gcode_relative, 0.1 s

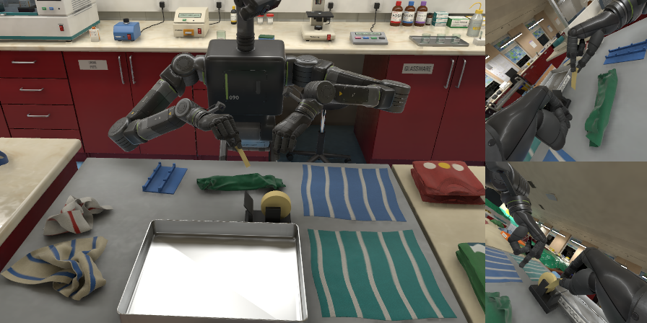R 507 -4 956, 55 55 -63, 47 41 78, 0, tips 15 41 125, 17 53 126, 6 45 63, -10 43 56, -22 42 51. L 493 118 917, 17 -17 -97, -70 67 -24, 0, tips 21 -44 80, 17 -48 125, 6 -44 74, -10 -40 66, -22 -39 59. Base. Camera 1554 66 1520, -86 -5 -51, -5 100 0

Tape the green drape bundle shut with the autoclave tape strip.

T1 G91 G1 X-0.4 Y-0.2 Z0.2
T2 G91 G1 X6.4 Y0.1 Z0.2
M100 (base) -6.7 0.0 0.0
